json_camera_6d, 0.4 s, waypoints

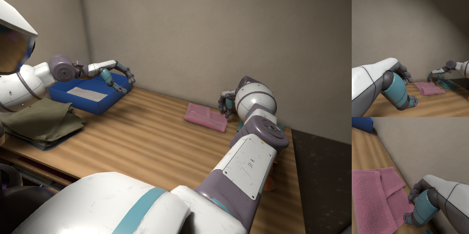R 273 -29 1158, -5 79 61, -23 -61 76, 42, tips 21 27 153, 30 89 154, 6 89 154. L -213 -140 902, 68 61 41, -36 76 -54, 45, tips 22 -25 154, 30 -91 154, 6 -91 154. Base. Camera 683, 9 -81 -58
{"right": {"position": [0.273, -0.029, 1.158], "rotation": [-0.971, 0.103, -0.216, -0.233, -0.606, 0.760], "gripper": 0.042, "thumb": [0.021, 0.027, 0.153], "index": [0.030, 0.089, 0.154], "middle": [0.006, 0.089, 0.154]}, "left": {"position": [-0.213, -0.140, 0.902], "rotation": [0.636, -0.221, -0.740, -0.360, 0.763, -0.537], "gripper": 0.045, "thumb": [0.022, -0.025, 0.154], "index": [0.030, -0.091, 0.154], "middle": [0.006, -0.091, 0.154]}, "base": [0.000, 0.000, 0.000]}

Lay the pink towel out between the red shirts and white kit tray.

{"right": {"position": [0.271, -0.007, 1.179], "rotation": [-0.971, 0.105, -0.213, -0.232, -0.606, 0.761], "gripper": 0.042, "thumb": [0.021, 0.026, 0.153], "index": [0.030, 0.088, 0.155], "middle": [0.006, 0.089, 0.155]}, "left": {"position": [-0.213, -0.140, 0.902], "rotation": [0.635, -0.222, -0.740, -0.360, 0.762, -0.538], "gripper": 0.045, "thumb": [0.022, -0.025, 0.154], "index": [0.030, -0.090, 0.154], "middle": [0.006, -0.091, 0.154]}, "base": [0.000, 0.000, 0.000]}
